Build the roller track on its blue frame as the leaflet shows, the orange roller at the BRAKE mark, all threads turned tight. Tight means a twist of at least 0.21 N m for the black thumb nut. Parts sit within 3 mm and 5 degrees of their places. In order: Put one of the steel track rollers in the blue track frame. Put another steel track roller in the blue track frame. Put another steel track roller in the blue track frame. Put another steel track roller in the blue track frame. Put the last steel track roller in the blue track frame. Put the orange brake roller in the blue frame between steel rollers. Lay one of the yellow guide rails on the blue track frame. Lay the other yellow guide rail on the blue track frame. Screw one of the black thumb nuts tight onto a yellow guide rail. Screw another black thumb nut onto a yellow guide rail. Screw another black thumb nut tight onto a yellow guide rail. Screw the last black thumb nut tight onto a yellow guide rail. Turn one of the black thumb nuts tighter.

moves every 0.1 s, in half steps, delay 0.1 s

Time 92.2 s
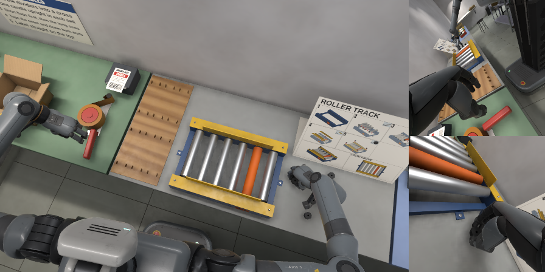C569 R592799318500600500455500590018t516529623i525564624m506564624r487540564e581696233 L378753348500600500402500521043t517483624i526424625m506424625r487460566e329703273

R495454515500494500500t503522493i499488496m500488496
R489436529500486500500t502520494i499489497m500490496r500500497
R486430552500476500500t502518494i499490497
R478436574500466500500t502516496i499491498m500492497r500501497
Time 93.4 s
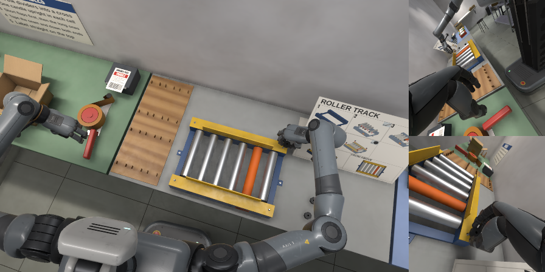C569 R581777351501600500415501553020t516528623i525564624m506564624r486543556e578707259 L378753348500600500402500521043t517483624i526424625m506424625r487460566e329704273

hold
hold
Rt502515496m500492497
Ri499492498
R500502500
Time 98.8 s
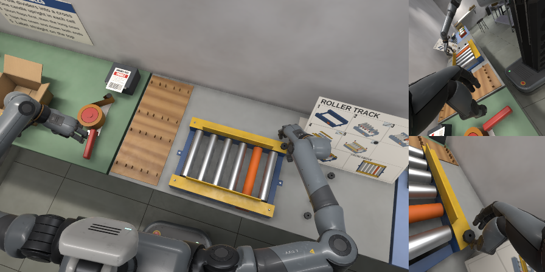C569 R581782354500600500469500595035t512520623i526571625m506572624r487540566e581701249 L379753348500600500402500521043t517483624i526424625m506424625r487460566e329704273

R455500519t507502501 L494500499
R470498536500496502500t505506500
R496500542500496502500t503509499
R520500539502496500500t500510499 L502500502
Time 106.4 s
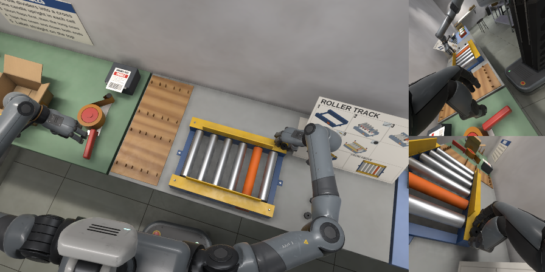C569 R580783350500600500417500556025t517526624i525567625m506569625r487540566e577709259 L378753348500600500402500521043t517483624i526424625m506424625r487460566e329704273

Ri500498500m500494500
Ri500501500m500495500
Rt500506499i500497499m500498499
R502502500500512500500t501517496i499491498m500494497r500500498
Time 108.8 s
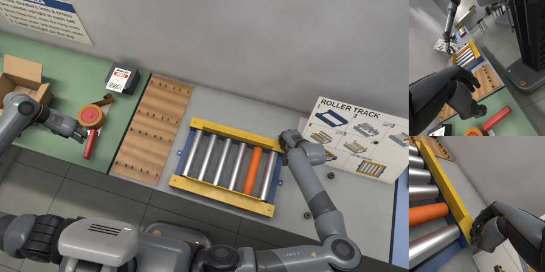C569 R581784350500600500481500598017t514529623i525564624m506562624r486543556e581699246 L378753348500600500402500521043t517483624i526424625m506424625r487460566e329704273

R496498499498560500500
R496500501500564500500
R496498501502548500500
R498498498502524500500
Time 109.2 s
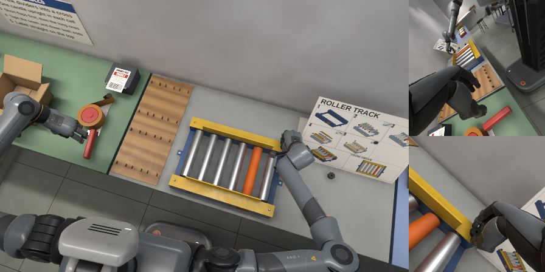C569 R581784350500600500523500597018t513529623i525564624m506563624r486543556e581703243 L379753348500600500402500521043t517483624i526424625m506424625r487460566e329704273

Rt514533486m500485493
hold
Rt513529489i499485495m500486494
Rt507514496i499493498m500494497
Rt500499500i500501500m500500501
Rt500499500m500501500
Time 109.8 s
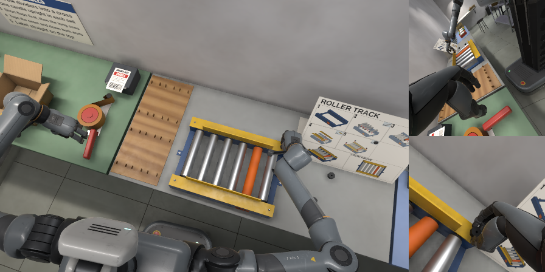C569 R581784350500600501527500596018t513529623i525564624m506563624r486543556e581704242 L378753348500600500402500521043t517483624i526424625m506424625r487460566e329704273

Rt501499500i500502500m500501500
Rt501499500i500502500m500502499
Rt501497500i500504500m500503500
Rt503496500i500504500m500504499r500498504
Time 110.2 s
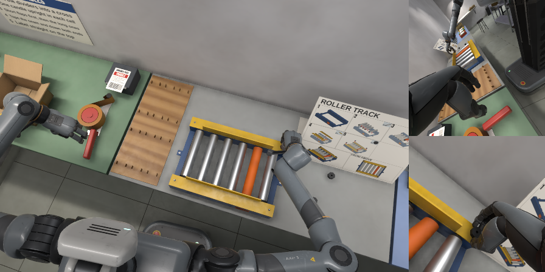C569 R580783350500600500528500596024t512526623i525567625m506567625r486543556e581704242 L378753348500600500402500521043t517483624i526424625m506424625r487460566e329704273

Rt504498500i500502500r500497506
Rm500501500r500498507
Rt502501500r500499506
Rr500500504
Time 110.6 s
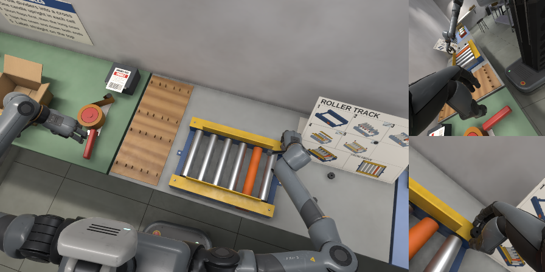C569 R580783350500600500528500596029t516523623i526570625m506570624r487540563e581704242 L378753348500600500402500521043t517483624i526424625m506424625r487460566e329704273

Rr500500503
Rt500498500i500502500m500502500
R500490500t500495500i500505500m500505500
R500478500
R506464491500492500500
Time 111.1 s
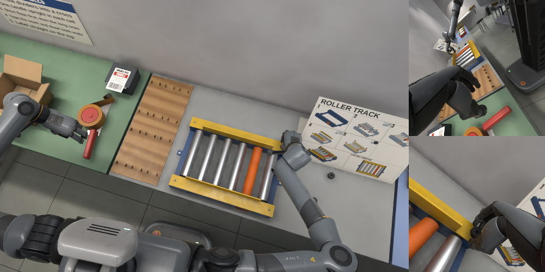C569 R580783350500600500528500596032t516522623i526571625m506571625r487540566e581704242 L378753348500600500402500521043t517483624i526424625m506424625r487460566e329704273

R512454477500482500500
R523462459500468500500
R530480445500456500500
R537494440500452500500
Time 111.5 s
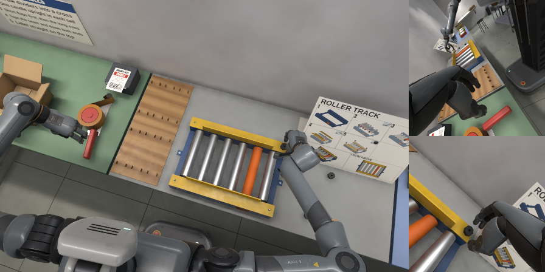C569 R583775346500600500515500599038t516519623i526574625m506574625r487540566e582694238 L378753348500600500402500521043t517483624i526424625m506424625r487460566e329704273

R536498442500454500500
R532500447500456500500
R530500445498454500500
R533500439498450498500
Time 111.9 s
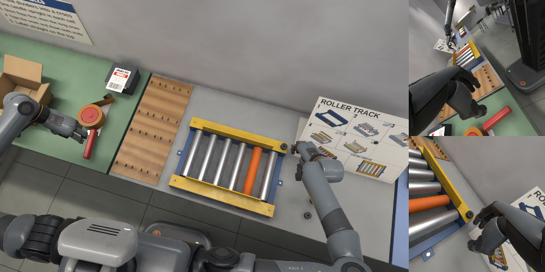C569 R590774333500600501481500598038t516519623i526574625m506574625r487540566e580684233 L378753348500600500402500521043t517483624i526424625m506424625r487460566e329704273

R538500432498446500500
R539502427498442502500
R540502425498438502500
R540502423498436500500
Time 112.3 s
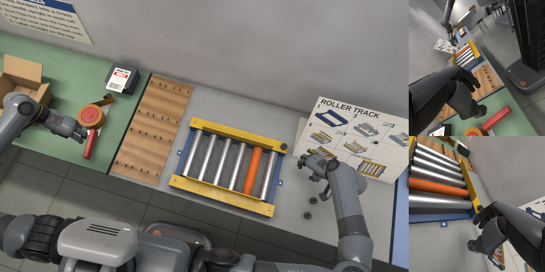C569 R598774319501600501445500584038t516519623i526574625m506574625r487540566e580683232 L378753348500600500402500521043t517483624i526424625m506424625r487460566e329704273

R540504423498436500500
R539512427498442500500
R533524437496452501500
R522540457496468501500
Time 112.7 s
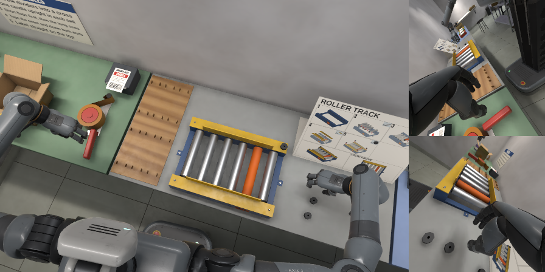C569 R606775304501600502414500551038t516519623i526574625m506574625r487540566e581688233 L378753348500600500402500521043t517483624i526424625m506424625r487460566e329704273

R510550478498482500500
R502554491
R501550496498498498500
R500536498
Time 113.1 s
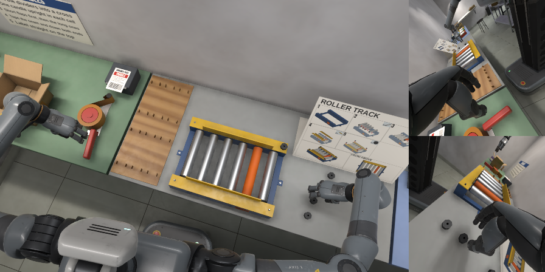C569 R609784298501600501407500537038t516519623i526574625m506574625r487540566e582696235 L378753348500600500402500521043t517483624i526424625m506424625r487460566e329704273

R500520500
R500508500
hold
R500500500
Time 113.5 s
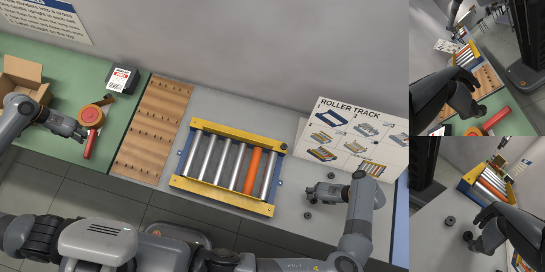C569 R609790298501600500407501537038t516519623i526574625m506574625r487540566e581700236 L378753348500600500402500521043t517483624i526424625m506424625r487460566e329704273

hold
hold
R500510500
R500522498500498502500t500503500i500497500m500497500
R498536498t500508500i499492500m500491500
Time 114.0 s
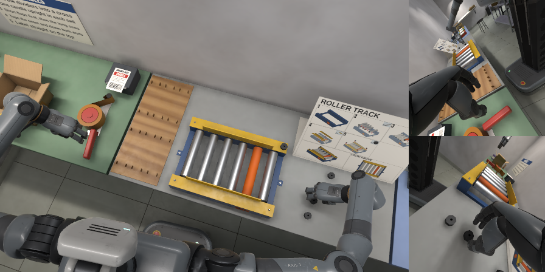C569 R609791298501600500407501537038t516519623i526574625m506574625r487540566e581700237 L378753348500600500402500521043t517483624i526424625m506424625r487460566e329704273

R498542500t501503500i500499500m500499500
R498534500498498500500t501513498i500494499m500494498r500500498
R500520500t500502501i500496500m500496500r500500501
R500508500t500502501r500500501
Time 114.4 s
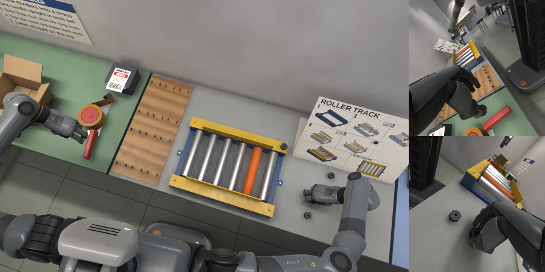C569 R609799298500600499406500535023t517528623i525568624m506568624r487540566e581706239 L378753348500600500402500521043t517483624i526424625m506424625r487460566e329704273

Rt500501500i500499500m500499500r500500501
R500502500t502516495i500495498m500495497r500500498
Rt503528489i499490496m500490495r500500497
Rt503529489i499487496m500488495r500500497
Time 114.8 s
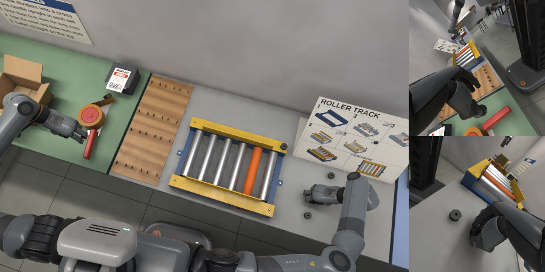C569 R609799298500600499406500535020t517530623i525566624m506566624r487540566e581707240 L378753348500600500402500521043t517483624i526424625m506424625r487460566e329704273

Rt503529488i499485495m500485494r500500497
R500494500t503528489i499484495r500500497
R500482500r500500497
R500460502t504527489i499485496r500500497
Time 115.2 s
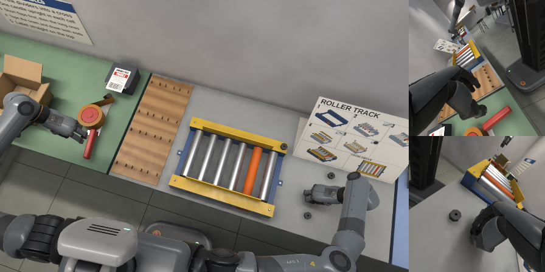C569 R609798298500600499406500535018t517531622i525566624m506566624r487540562e581707240 L378753348500600500402500521043t517483624i526424625m506424625r487460566e329704273

R500434500t504526489i499486496m500486495r500500497
R496418499t504525490i499487496m500487495
R489410498500496500500t503523491i499488496m500488495r500501498
R473416499500490502500t503522492m500488495
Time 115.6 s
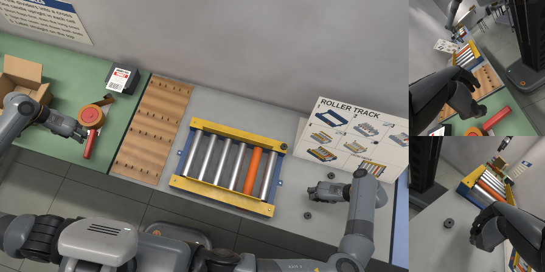C569 R608784298500600500406501535018t517531622i525566624m506566624r487540559e582698236 L378753348500600500402500521043t517483624i526424625m506424625r487460566e329704273

R453430497500484502500t503521493i499489497m500489496
R428452498500476502500t503520493r500501499
R409476495500470500500
R397490495500466500500r500501499
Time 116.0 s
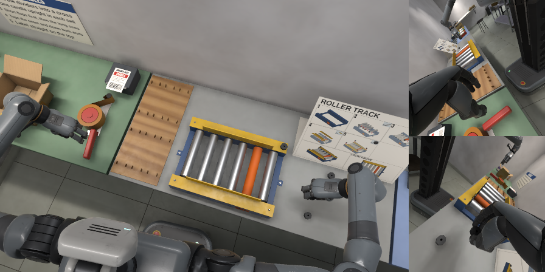C569 R596771297500600500402500521018t517531623i525566624m506566624r487542557e580685231 L378753348500600500402500521043t517483624i526424625m506424625r487460566e329704273

R393498494500462502500t502520493m500490496r500501499
R391500495500462502500
R391500495500464502500
R391498495500464502500
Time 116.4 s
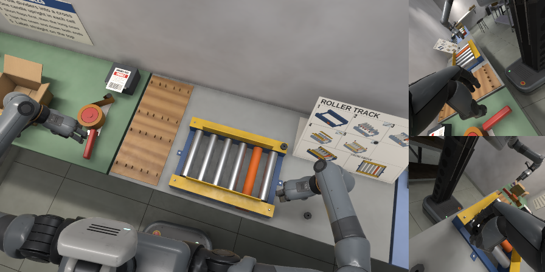C569 R573771296501600500400501493018t517531623i525566624m506566624r486543556e579679229 L378753348500600500402500521043t517483624i526424625m506424625r487460566e329704273

R391498493500462500500
R391498495500462500500
R392498499500462502500
R393498504498464502500
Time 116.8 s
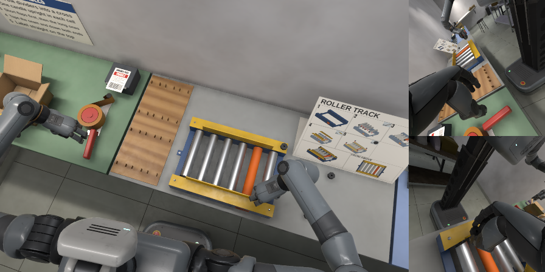C569 R550770295501600500406501466018t517531623i525566624m506566624r486543556e579680230 L378753348500600500402500521043t517483624i526424625m506424625r487460566e329704273

R394500510498464502500e512568540
R394500519500462502500
R394500529500462500500
R396500532500464500500
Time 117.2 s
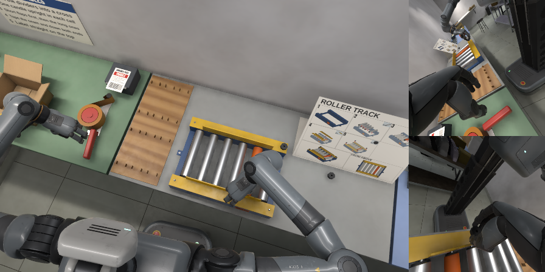C569 R527770298500600500419500441018t517531623i525566624m506566624r486543556e582695238 L378753348500600500402500521043t517483624i526424625m506424625r487460566e329704273

R397500534500464500500
R397498534500462502500
R397498534502462502500e448558610
R397500534502464500500
